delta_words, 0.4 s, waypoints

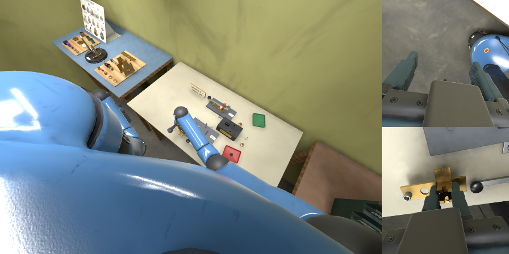R -52 792 352, 0 100 1, 78 0 -63, 24. L -451 733 412, 0 100 0, 93 0 -37, 94. Base. Camera 855, 0 90 43, 100 0 0

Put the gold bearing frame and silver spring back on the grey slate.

R right 69 up 64 away 9 tipaway 0 close 24 L right 0 tipaway 0 B500500500
